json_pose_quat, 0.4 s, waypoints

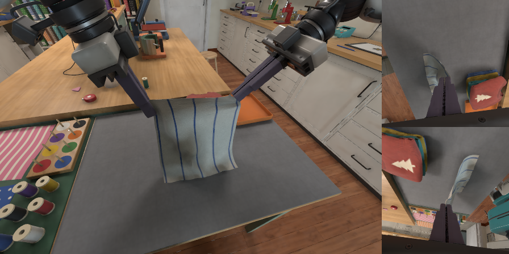R 471 -125 1053, -14 67 -73, -97 -25 -4, 2. L 413 98 1046, 10 -26 -96, 97 25 4, 2. Base. Head 0 46. Camera 151 0 1259, 70 0 -72, 0 -100 0
{"right": {"position": [0.471, -0.125, 1.053], "rotation": [0.242, -0.738, 0.564, 0.279], "gripper": 0.002}, "left": {"position": [0.413, 0.098, 1.046], "rotation": [0.122, 0.609, 0.781, -0.070], "gripper": 0.002}, "base": [0.000, 0.000, 0.000], "head": [-0.001, 0.798]}

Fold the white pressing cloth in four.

{"right": {"position": [0.450, -0.122, 1.090], "rotation": [0.260, -0.740, 0.554, 0.278], "gripper": 0.000}, "left": {"position": [0.393, 0.102, 1.083], "rotation": [0.112, 0.612, 0.782, -0.042], "gripper": 0.001}, "head": [-0.001, 0.800]}
